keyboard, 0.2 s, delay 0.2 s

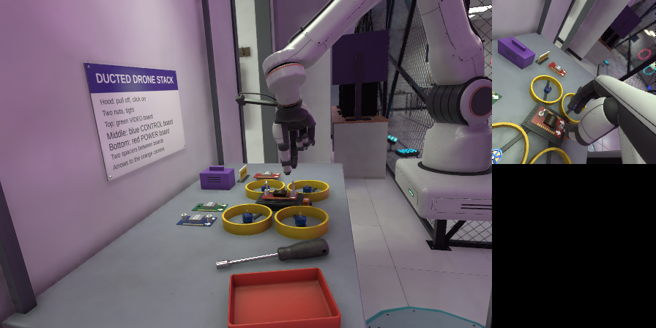R 108 219 819, 2 100 3, 27 -3 96, 38, tips 21 36 177, 34 96 178, 9 96 178, -14 57 94, -30 55 84. Base. Camera 1215, -2 25 97, 100 8 0

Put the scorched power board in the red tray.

> a4 f25 w1
